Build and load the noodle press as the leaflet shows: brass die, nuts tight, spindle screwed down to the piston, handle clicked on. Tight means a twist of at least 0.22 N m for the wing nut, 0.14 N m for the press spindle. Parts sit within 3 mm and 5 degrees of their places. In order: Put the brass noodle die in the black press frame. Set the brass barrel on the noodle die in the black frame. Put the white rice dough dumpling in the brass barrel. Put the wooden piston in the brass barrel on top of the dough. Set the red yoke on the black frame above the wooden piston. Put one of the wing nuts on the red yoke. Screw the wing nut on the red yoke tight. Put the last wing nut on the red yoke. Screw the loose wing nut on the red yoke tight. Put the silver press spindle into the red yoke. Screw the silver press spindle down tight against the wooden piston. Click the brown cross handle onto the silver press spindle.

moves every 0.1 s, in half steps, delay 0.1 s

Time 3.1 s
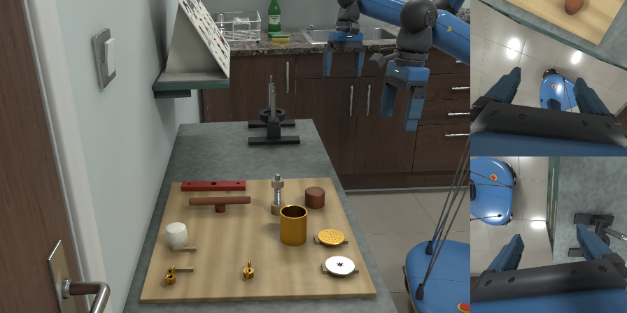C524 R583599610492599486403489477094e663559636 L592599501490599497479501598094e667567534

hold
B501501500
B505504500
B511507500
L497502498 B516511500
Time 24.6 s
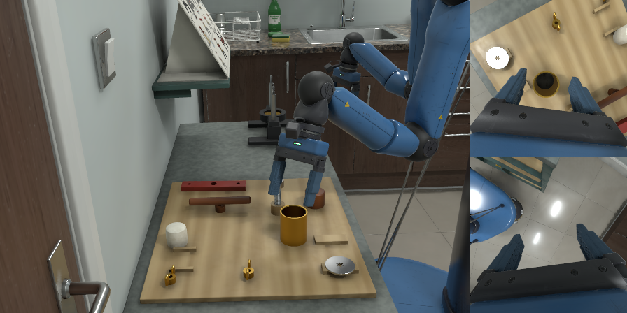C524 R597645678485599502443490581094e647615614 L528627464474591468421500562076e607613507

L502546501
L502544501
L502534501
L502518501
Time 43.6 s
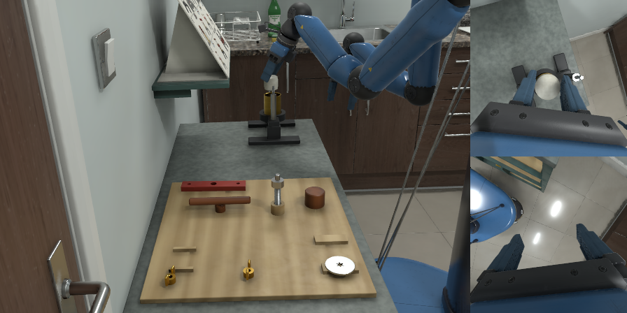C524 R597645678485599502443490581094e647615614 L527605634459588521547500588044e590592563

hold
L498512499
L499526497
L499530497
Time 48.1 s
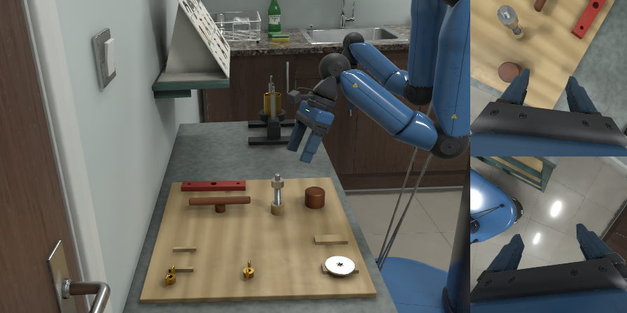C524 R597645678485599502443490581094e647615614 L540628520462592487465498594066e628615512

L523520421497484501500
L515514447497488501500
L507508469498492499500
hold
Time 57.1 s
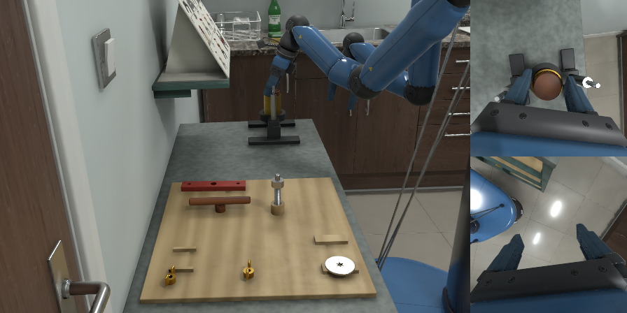C524 R597645678485599502443490581094e647615614 L528617634462592512529500596059e590592564

L500464500500498500500
L497468501504488501500
L492480502508478498500
L482488497511470498500
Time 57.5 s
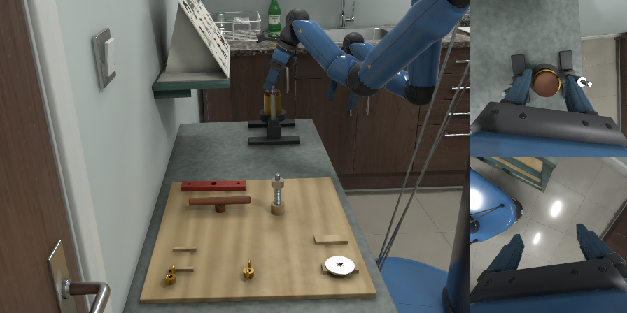C524 R597645678485599502443490581094e647615614 L527611634461591512525499597059e590590565

L472490495513466499500
L466492489513464499500
L461496483514464500488
L461502473514464500500
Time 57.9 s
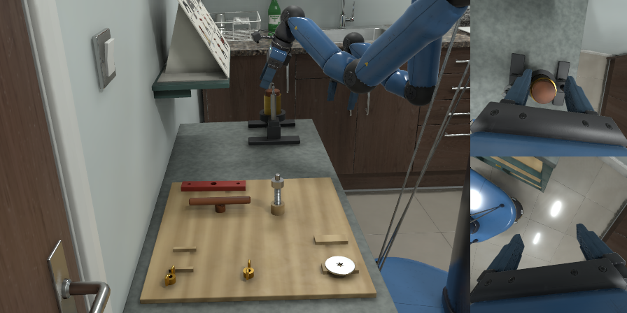C524 R597645678485599502443490581094e647615614 L522609633460591510501489599059e587588566

L462508459513464499500
L465514442514464500500
L468520427514464500500
L476526412514466500500
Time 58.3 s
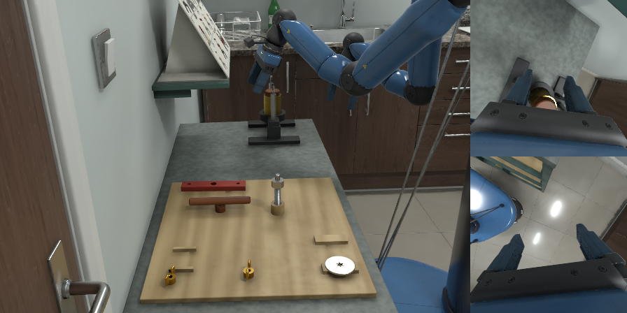C524 R597645678485599502443490581094e647615614 L513611624457590509474479594050e584590562

L481530401514466500500
L484534397512468501500
L484536397512470501500
L484536394512470501500
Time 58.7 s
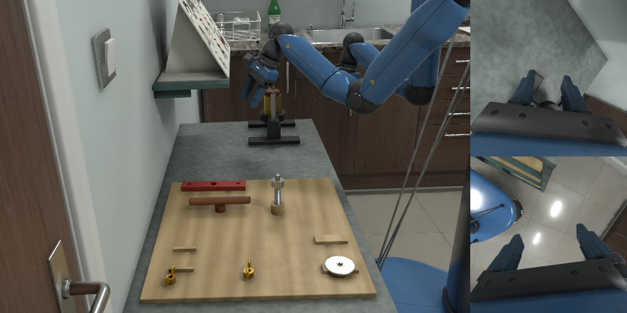C524 R597645678485599502443490581094e647615614 L508617603455589507451469581047e587599549

L483534395512472501500
L480534396513472499500
L477534396513472499500
L471532397513470499500
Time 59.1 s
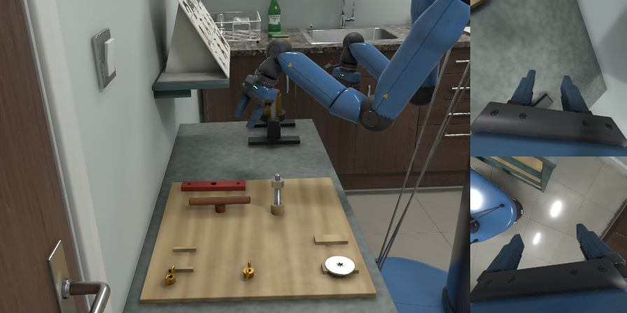C524 R597645678485599502443490581094e647615614 L504625580454589506435462565047e591606535

L466530398513470499500
L459528401513470499500
L455526400513470499500
L450524404513470499500
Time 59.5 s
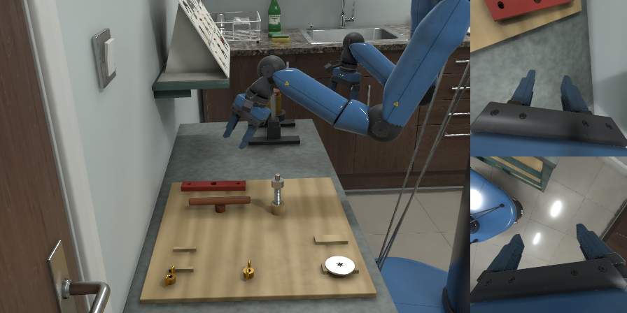C524 R597645678485599502443490581094e647615614 L496632558454589505422457544047e593609526

L447520407513470499500
L450516414511474498500
L456512426508478498500
L469508449506484499500
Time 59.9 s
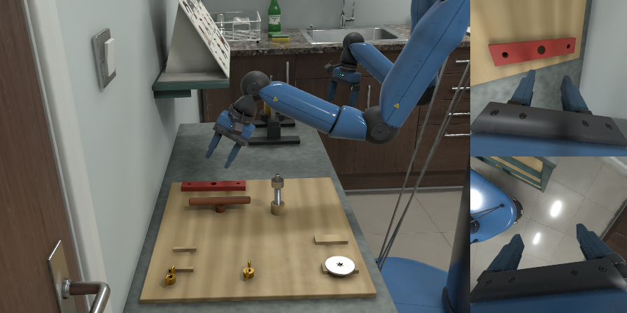C524 R597645678485599502443490581094e647615614 L485637537454589503414455522047e587607520

L483504471506484499500
L491500489517462500500
L498500496532438500500
L502498501537426499500
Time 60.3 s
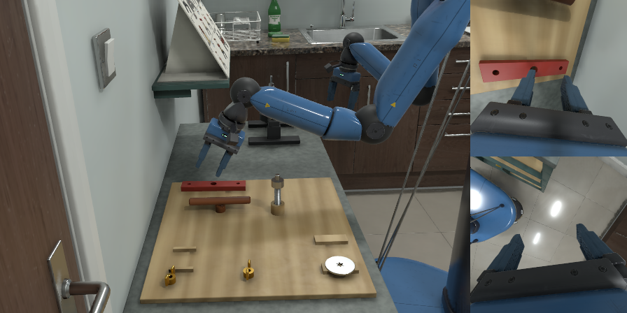C524 R597645678485599502443490581094e647615614 L480638530455589502411455501047e584606518

L502500501538422497500
L500500500540422499500
L500500500540424499500
L500498500540422499500
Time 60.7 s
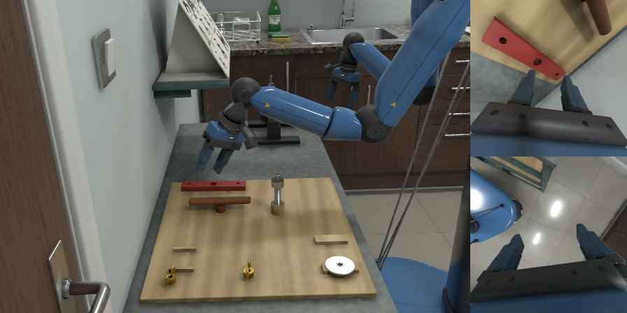C524 R597645678485599502443490581094e647615614 L480638530454589502428464441047e584606518

L500498500540422499500
L500500500540422499500
L501500498537428499500
L501500498523456499500
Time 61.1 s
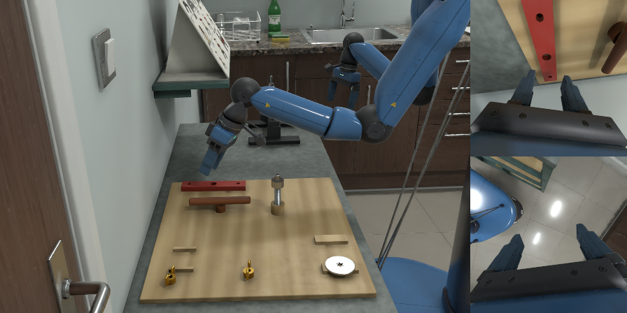C524 R597645678485599502443490581094e647615614 L480638530454589502476490404047e584606518

hold
hold
L502498501500500500500
hold
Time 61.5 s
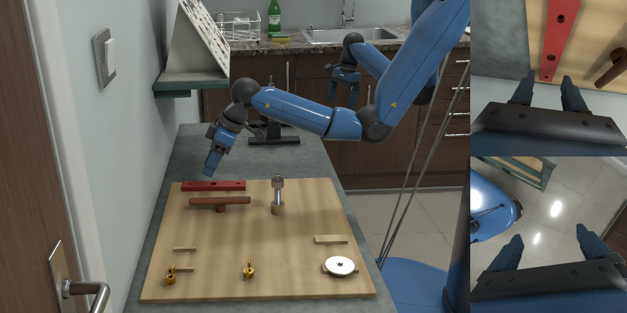C524 R597645678485599502443490581094e647615614 L480638530454589502495500400047e584606518

L500500500
L500504500
L500514500
L502528501
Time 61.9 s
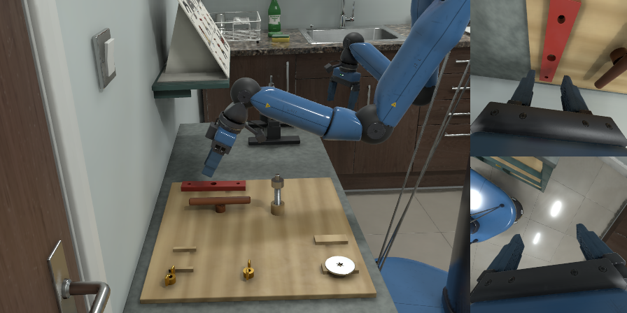C524 R597645678485599502443490581094e647615614 L480638530454589502495500400047e584606518

L502538501
L502542501
L500534500
L500524500
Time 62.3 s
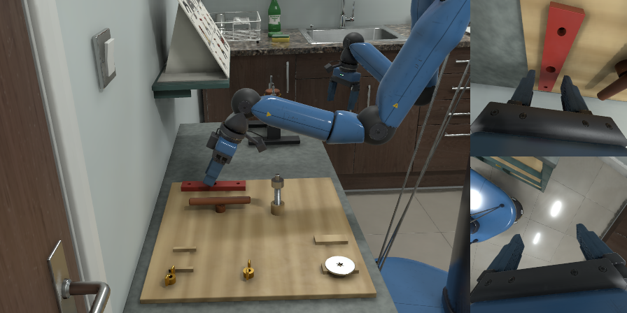C524 R597645678485599502443490581094e647615614 L481646530455589502495500400047e586606518

L501512498
hold
hold
L500500500500500500478
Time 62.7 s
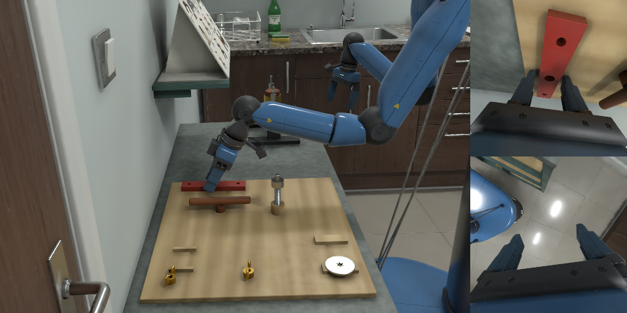C524 R597645678485599502443490581094e647615614 L481650530454589502495500400047e586607518

hold
hold
L500498500
hold
hold
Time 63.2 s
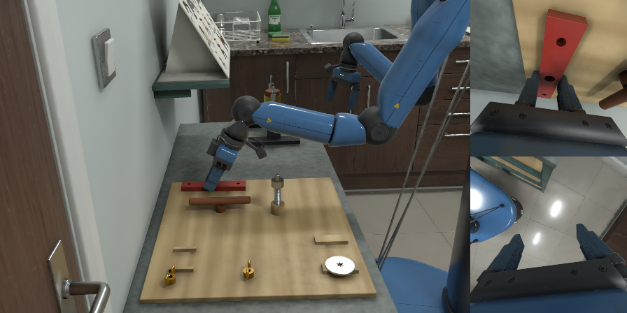C524 R597645678485599502443490581094e647615614 L481650530454589502495500400034e586607518

L500494500
L500478500
L500456500
L500442500
L502440501
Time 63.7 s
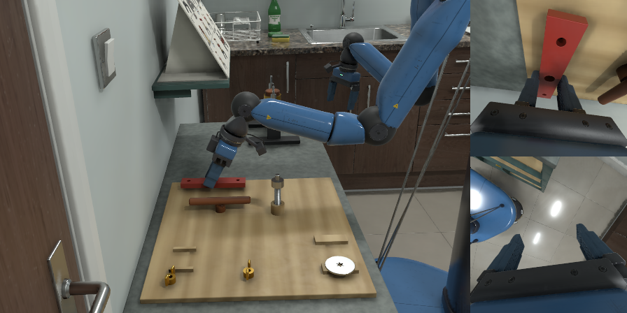C524 R597645678485599502443490581094e647615614 L480646530455589502495500400034e586607518

L502460501
L500484500
hold
hold
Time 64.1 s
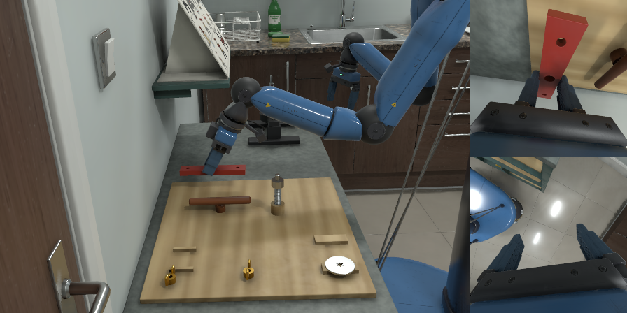C524 R597645678485599502443490581094e647615614 L481638530455589502495500400034e584606518

L505486503500508500500
L510476510500518500500
L527470521500526500500
L544468535499532502500
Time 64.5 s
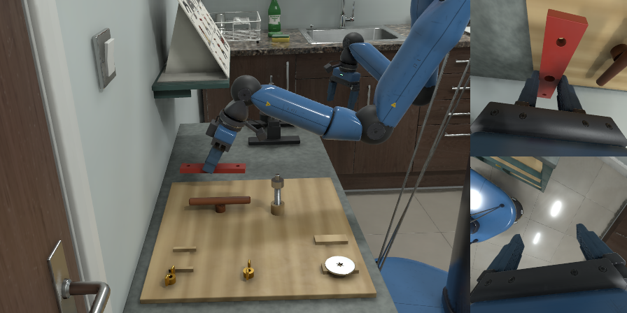C524 R597645678485599502443490581094e647615614 L481636531455589505489500401034e584606518

L558466553498534503500
L569466565496536502500
L570468575496536502500
L568468581497534501500
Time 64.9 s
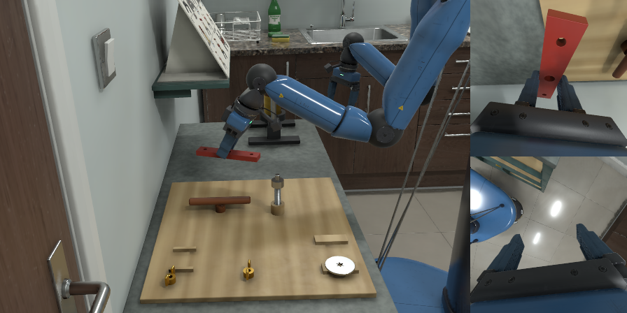C524 R597645678485599502443490581094e647615614 L493630541456589515464498407034e591609519

L561468588496532499500
L553466593497532498500
L545466597498534496500
L535462600498534496500
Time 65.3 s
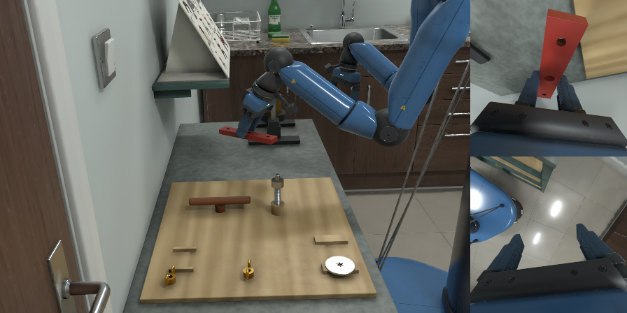C524 R597645678485599502443490581094e647615614 L507623560461589523442495419034e595610523

L527460604499532494500
L523460604499532494500
L517458602499534494500
L514456602501534496500
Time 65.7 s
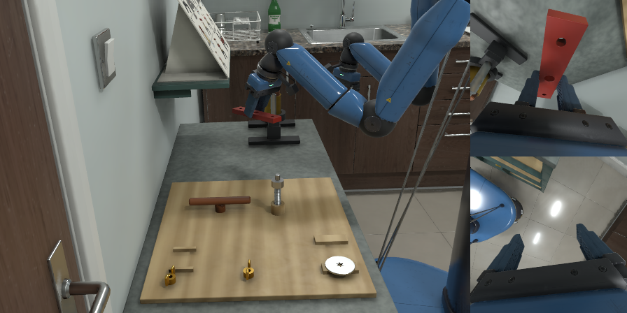C524 R597645678485599502443490581094e647615614 L513616582472591529423497436034e589606532

L515456601502534497500
L517458602504534498500
L518458600503536499500
L520460597503536499500
